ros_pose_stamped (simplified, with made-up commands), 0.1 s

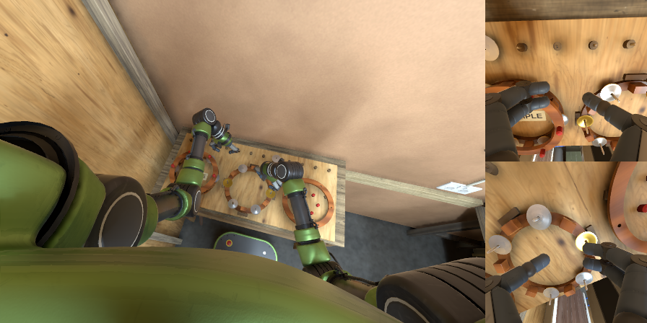R 425 -16 94, -1 0 -100, -45 -89 0, 44, tips 0 -31 129, 12 30 131, -12 30 130. L 533 220 95, 0 0 -100, -12 -99 0, 43, tips 0 31 129, 12 -30 130, -12 -30 130. Base. Camera 94 16 941, 43 11 -90, 24 -97 0
right_pose: {position: {x: 0.4254, y: -0.0163, z: 0.0942}, orientation: {x: 0.973, y: -0.232, z: -0.003, w: 0.001}}
right_gripper: {position: 0.0436}
right_thumb: {thumb_x: 0.0000, thumb_y: -0.0309, thumb_z: 0.1294}
right_index: {index_x: 0.0115, index_y: 0.0298, index_z: 0.1309}
right_middle: {middle_x: -0.0115, middle_y: 0.0299, middle_z: 0.1304}
left_pose: {position: {x: 0.5334, y: 0.2195, z: 0.0946}, orientation: {x: 0.998, y: -0.061, z: -0.002, w: 0.002}}
left_gripper: {position: 0.0435}
left_thumb: {thumb_x: 0.0000, thumb_y: 0.0308, thumb_z: 0.1290}
left_index: {index_x: 0.0115, index_y: -0.0299, index_z: 0.1304}
left_middle: {middle_x: -0.0115, middle_y: -0.0296, middle_z: 0.1303}
base: {forward: 0.0000, left: 0.0000, turn_left: 0.000}

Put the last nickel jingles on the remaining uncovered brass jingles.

right_pose: {position: {x: 0.4949, y: -0.0286, z: 0.0946}, orientation: {x: 0.978, y: -0.209, z: -0.002, w: 0.001}}
right_gripper: {position: 0.0435}
right_thumb: {thumb_x: 0.0000, thumb_y: -0.0304, thumb_z: 0.1293}
right_index: {index_x: 0.0115, index_y: 0.0291, index_z: 0.1308}
right_middle: {middle_x: -0.0115, middle_y: 0.0291, middle_z: 0.1303}
left_pose: {position: {x: 0.5602, y: 0.2852, z: 0.0946}, orientation: {x: 0.999, y: 0.039, z: -0.003, w: 0.001}}
left_gripper: {position: 0.0436}
left_thumb: {thumb_x: 0.0000, thumb_y: 0.0302, thumb_z: 0.1289}
left_index: {index_x: 0.0115, index_y: -0.0291, index_z: 0.1303}
left_middle: {middle_x: -0.0115, middle_y: -0.0290, middle_z: 0.1303}
base: {forward: -0.0001, left: 0.0000, turn_left: 0.000}
